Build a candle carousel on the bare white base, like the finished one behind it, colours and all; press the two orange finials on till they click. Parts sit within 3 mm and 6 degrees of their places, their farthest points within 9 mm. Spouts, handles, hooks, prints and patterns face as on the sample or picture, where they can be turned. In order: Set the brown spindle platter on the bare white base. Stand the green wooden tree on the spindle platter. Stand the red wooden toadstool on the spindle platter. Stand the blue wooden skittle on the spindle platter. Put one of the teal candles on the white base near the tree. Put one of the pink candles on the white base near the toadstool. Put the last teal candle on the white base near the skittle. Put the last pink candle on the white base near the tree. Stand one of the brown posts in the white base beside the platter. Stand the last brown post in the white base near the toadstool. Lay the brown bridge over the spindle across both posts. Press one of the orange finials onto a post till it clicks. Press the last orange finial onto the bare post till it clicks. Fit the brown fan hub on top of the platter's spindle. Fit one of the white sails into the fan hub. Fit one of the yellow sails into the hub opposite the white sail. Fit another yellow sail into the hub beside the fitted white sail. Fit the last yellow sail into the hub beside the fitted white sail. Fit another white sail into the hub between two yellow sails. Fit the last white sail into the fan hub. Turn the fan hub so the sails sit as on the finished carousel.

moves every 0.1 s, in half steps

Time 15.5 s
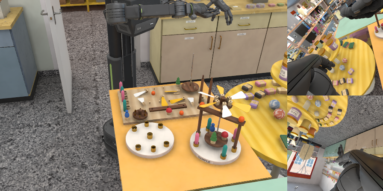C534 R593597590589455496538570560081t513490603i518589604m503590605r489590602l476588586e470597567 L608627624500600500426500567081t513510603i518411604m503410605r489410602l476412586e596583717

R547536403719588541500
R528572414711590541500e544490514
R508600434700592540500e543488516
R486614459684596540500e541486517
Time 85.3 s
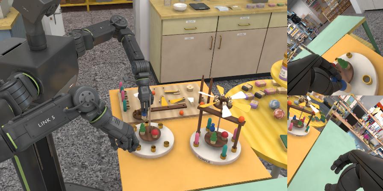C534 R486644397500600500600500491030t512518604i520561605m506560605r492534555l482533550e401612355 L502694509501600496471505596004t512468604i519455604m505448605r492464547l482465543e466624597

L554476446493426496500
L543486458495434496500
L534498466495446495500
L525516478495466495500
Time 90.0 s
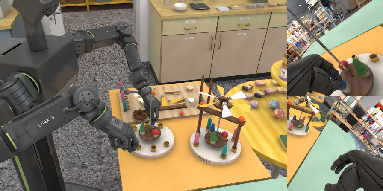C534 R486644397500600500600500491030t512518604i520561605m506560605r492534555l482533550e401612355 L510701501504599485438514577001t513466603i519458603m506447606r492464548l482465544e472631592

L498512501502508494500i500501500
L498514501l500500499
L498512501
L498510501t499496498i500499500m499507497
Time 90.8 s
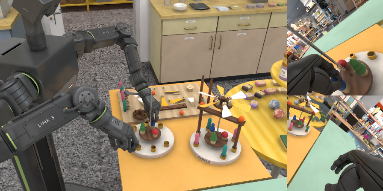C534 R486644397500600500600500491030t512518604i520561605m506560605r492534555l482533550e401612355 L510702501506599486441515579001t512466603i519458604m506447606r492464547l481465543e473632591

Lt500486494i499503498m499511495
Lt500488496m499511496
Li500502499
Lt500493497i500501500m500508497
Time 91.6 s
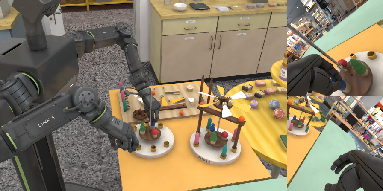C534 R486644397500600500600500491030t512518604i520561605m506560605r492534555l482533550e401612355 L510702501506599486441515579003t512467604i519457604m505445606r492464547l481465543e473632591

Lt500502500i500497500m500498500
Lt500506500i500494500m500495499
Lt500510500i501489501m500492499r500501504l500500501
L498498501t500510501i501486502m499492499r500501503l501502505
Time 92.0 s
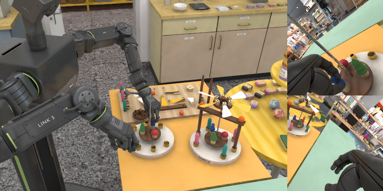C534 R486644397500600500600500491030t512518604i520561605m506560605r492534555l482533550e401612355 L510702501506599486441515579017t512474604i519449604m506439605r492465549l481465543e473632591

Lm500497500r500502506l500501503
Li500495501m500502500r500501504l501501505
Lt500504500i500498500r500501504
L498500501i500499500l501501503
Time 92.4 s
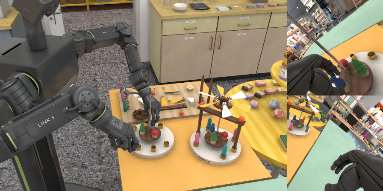C534 R486644397500600500600500491030t512518604i520561605m506560605r492534555l482533550e401612355 L510702501506599486441515579027t512480605i520441605m505439605r492466554l482467549e473632591

L500502500501500502500r500500502
L504502499506500508500i500499500l500500501
L509500498511500513500
L511498497514502516500
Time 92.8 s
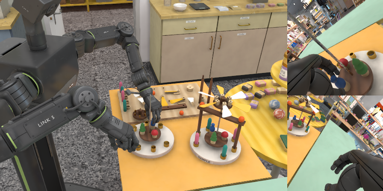C534 R486644397500600500600500491030t512518604i520561605m506560605r492534555l482533550e401612355 L510702501502599490440509580029t512482604i520440605m505440605r492466556l482467550e474631590

L509498496514502516500
L505498497
hold
hold
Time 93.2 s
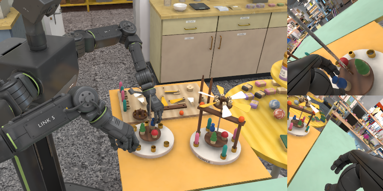C534 R486644397500600500600500491030t512518604i520561605m506560605r492534555l482533550e401612355 L512702501496600495441501580029t512482604i520440605m505440605r492466556l482467550e478628587

hold
hold
L498500499t501498500i500502500m500502500
L498502499t501493500i500506500m500507500
Lt500490500m500510500
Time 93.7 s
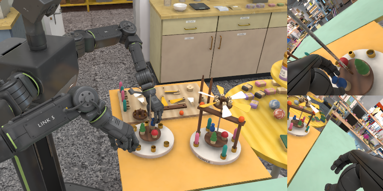C534 R486644397500600500600500491030t512518604i520561605m506560605r492534555l482533550e401612355 L512702501495600495441501580022t513478604i520443606m505444605r492466556l482467550e478628587

L499502502t500496500i500506500m500505500
L499502502t500496500i500506500m500505500
Lt500499500i500501500m500501500
L498502501t501493498i500503499m500504498r500500499l500500499
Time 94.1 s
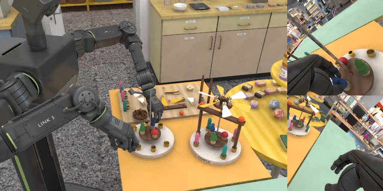C534 R486644397500600500600500491030t512518604i520561605m506560605r492534555l482533550e401612355 L512703501496600495441501580013t512474605i520448606m505448606r492466556l482467550e478628587

Lr500500498l500500498
Lt501492498i500504499m500505498
Lr500500497l500500498
Li499503499m500506498
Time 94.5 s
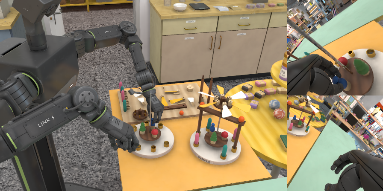C534 R486644397500600500600500491030t512518604i520561605m506560605r492534555l482533550e401612355 L512703501496600495441501580011t513472604i520450605m506448605r492466553l482467548e478628587

Lt500494498
L498502499r500499499l500499499
L496506499503500497500m499506498r500499499
L496510499504500495500t500493498
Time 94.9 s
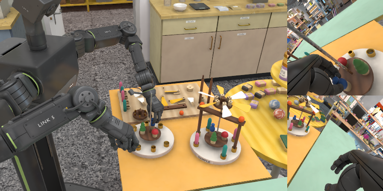C534 R486644397500600500600500491030t512518604i520561605m506560605r492534555l482533550e401612355 L512703501496600496441501580011t513473604i519450605m505449605r492465551l482466546e478629587

L494512498504500495500i500501500m499505499r500500499
L496510499504500495500
L496506499
L496504499
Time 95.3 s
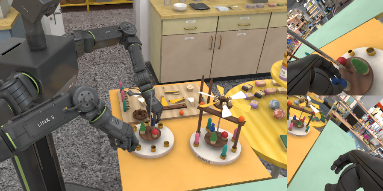C534 R486644397500600500600500491030t512518604i520561605m506560605r492534555l482533550e401612355 L511703501499600497440502580011t512473604i520450605m505449606r492465551l482466546e478629586

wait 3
L498502501t501494499m500504499
L498500499t500498500i500501500m500501500
L498500499t500501500i500499500m500499500
L498498499t500501500i500498500
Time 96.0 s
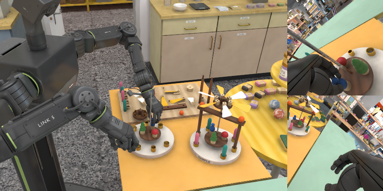C534 R486644397500600500600500491030t512518604i520561605m506560605r492534555l482533550e401612355 L511703501499600498441501580012t512474604i520450605m505449606r492465551l482466546e478629586

Lt500502500i500497500m500497500
Lt500503500i500497500m500497500
Lt500506500i500494500m500492500r500500501l500500501
Lt501505500m500494499r500500502
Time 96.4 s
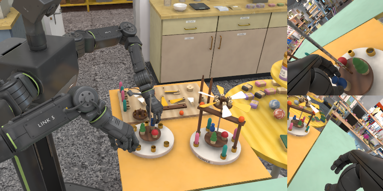C534 R486644397500600500600500491030t512518604i520561605m506560605r492534555l482533550e401612355 L511703501499600498441501580019t512477604i520446605m505445606r492465551l482466546e478629586

Lt501502500i500496500
Lr500500502l500500501
L498490501t500501500i500498500m501499500r500500502l500500501
L498472501l500500501e499482502
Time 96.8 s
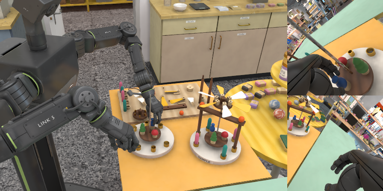C534 R486644397500600500600500491030t512518604i520561605m506560605r492534555l482533550e401612355 L511703501499600498441501580026t512480604i520442605m505441605r492466553l481466548e478629587

L494456507500502500500r500500502
L488448513500508500500l501501502
L472458534502520501500r500501501
L455474558502538499500
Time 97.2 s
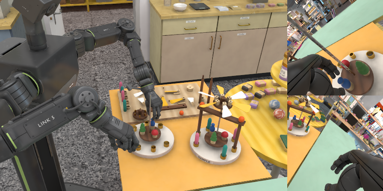C534 R486644397500600500600500491030t512518604i520561605m506560605r492534555l482533550e401612355 L510696503499600498444501583028t512481604i520441605m506440605r492466555l482467550e475625590

L437490580502552499500
L424498595501560498500
L418502604500560500500
L415502607498556499500
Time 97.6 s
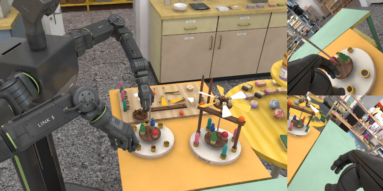C534 R486644397500600500600500491030t512518604i520561605m506560605r492534555l482533550e401612355 L499695517500600500470500595028t512481604i520441605m506440605r492467555l482467550e461624600

L413502607500554500500
L412504609500556500500e377518539
L413504605500560500500
L417504600500564500500
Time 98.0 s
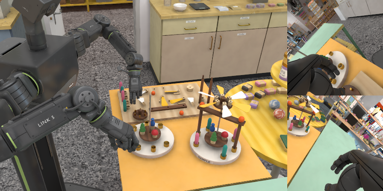C534 R486644397500600500600500491030t512518604i520561605m506560605r492534555l482533550e401612355 L486696534501600500500500600028t512481604i520441605m506440605r492467555l482467550e441626608

L429510584500558500500
L447520564501546502500
L466522542501530502500
L481516524
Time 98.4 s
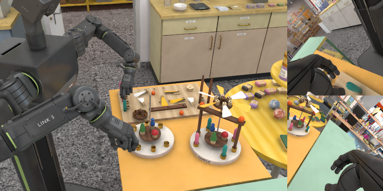C534 R486644397500600500600500491030t512518604i520561605m506560605r492534555l482533550e402612355 L477698546501600499527500596028t512481604i520441605m506440605r492467555l482467550e431627609

hold
hold
hold
hold
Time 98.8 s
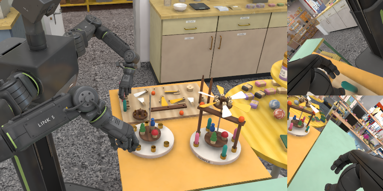C534 R486644397500600500600500491030t512518604i520561605m506560605r492534555l482533550e401612355 L476699547500600500530500595028t512481604i520441605m506440605r492467555l482467550e431627609

L498512499
L498524499
L498534499
L498536499
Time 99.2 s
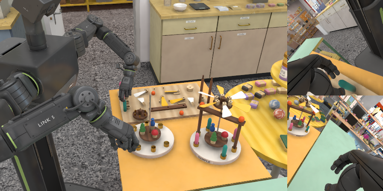C534 R486644397500600500600500491030t512518604i520561605m506560605r492534555l482533550e401612355 L476703547500600500530500595028t512481604i520441605m506440605r492467555l482467550e433627609

L498534499
L498532499
L498522499501502498500
hold
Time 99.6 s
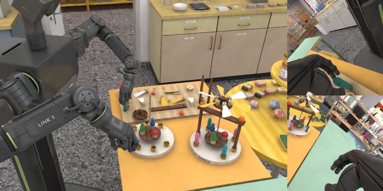C534 R486644397500600500600500491030t512518604i520561605m506560605r492534555l482533550e401612355 L476708547500600500530500595028t512481604i520441605m506440605r492467555l482467550e436627609

hold
L498500501500500500500
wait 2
L498500499t501494500i500504500m500505500
Lt501489500i500510500m500511500
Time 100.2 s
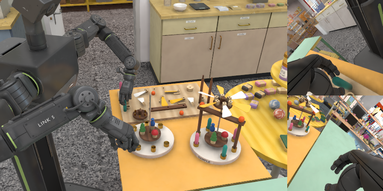C534 R486644397500600500600500491030t512518604i520561605m506560605r492534555l482533550e401612355 L476708547500600500531500595023t512479604i520443605m506443605r492467555l482467550e436627609

L498502499t500493500i500507500m500507500
L498502499t500495499i500502500m500502499
L498504499t501489497i499503499m499504498r500500498l500500498
Lt502483494i499507498m499507497
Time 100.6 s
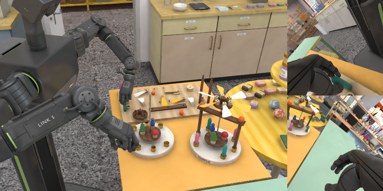C534 R486644397500600500600500491030t512518604i520561605m506560605r492534555l482533550e401612355 L476708547500600500531500595011t513472604i520448605m505447605r492467555l482467549e437627609

Lm499508497r500500497l501500498
Li499508498m500509497l501500498
Lt501486495r500500498
Lr500500498l500500498
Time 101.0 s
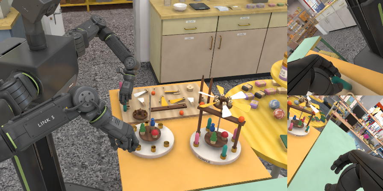C534 R486644397500600500600500491030t512518604i520561605m506560605r492534555l482533550e401612355 L476708547500600500531500595010t513471604i520449605m505448605r492467552l483467547e437627609

Lr500500498l500500498
hold
L500492500i499507497r500500498l500500498
L499476502
L500462492500498500500t500488496i499506498m500507497r500499498l500499498
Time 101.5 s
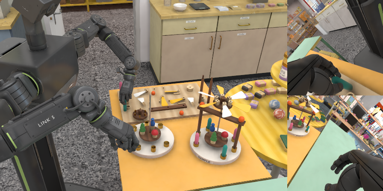C534 R486644397500600500600500491030t512518604i520561605m506560605r492534555l482533550e401612355 L476707547500600500531500595010t513471604i520449605m505448605r492467549l482467544e436627609

L502454476500492500500t500490497i499504499m500506498
L510458447500484500500
L519470416500472500500r499499499l500499499
L526480391498466499500
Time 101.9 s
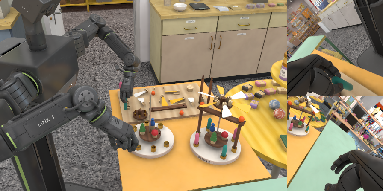C534 R486643397500600500600500491030t512518604i520561605m506560605r492534555l482533550e401612355 L477701540500600501523499597011t513472604i520449605m506448605r492466548l482466543e438626609

L529484377498462499500t500488496i499506498m499507497
L529484371496464499500t500486495m499508496r500499499
L528484367496466499500t501485494i499507497m499509496
L528486367496466499500
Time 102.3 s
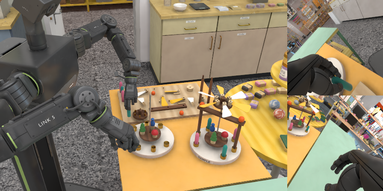C534 R486644397500600500600500491030t512518604i520561605m506560605r492534555l482533550e402612355 L483699521500600501503499600010t513471604i520449605m505448605r492465547l482465542e454625603

L530486367496466499500r500499500
L530486367496466499500t501485495
L529486365496466499500
L529486365494464498500
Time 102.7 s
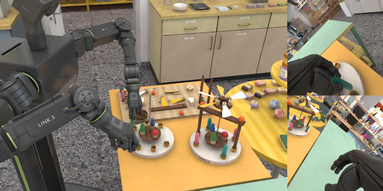C534 R486644397500600500600500491030t512518604i520561605m506560605r492534555l482533550e401612355 L488697500500600501485499599010t513471604i520450604m505448605r492464547l482465542e474626591

L530486367494460498500
L527492379495462496500
L524502399497466497500
L516516426497474497500
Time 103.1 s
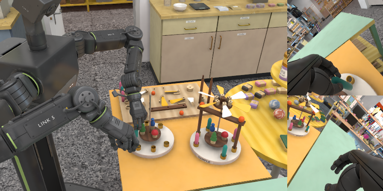C534 R486644396500600500600500491030t512518604i520561605m506560605r492534555l482533550e401612355 L493696480500600499466501594010t513471604i520450604m505448605r492464547l482465542e487632575

L511530453
L504530476
L500522492
Lt500490497i499504499m500506498
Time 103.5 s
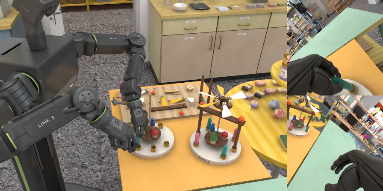C534 R486644396500600500600500491030t512518604i520561605m506560605r492534555l482533550e401612355 L494700474501600498459502591010t513471604i520450604m505448605r492464547l482465542e490637569

hold
hold
hold
hold
L500504500502500499500
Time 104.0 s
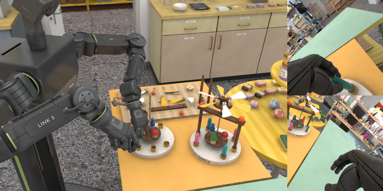C534 R486644396500600500600500491030t512518604i520561605m506560605r492534555l482533550e401612355 L494701474501600498459502591011t512472604i520449605m505448605r492464547l482465542e490638569

L500508500
L498510499503500497500
L498512499
L498512501502500499500
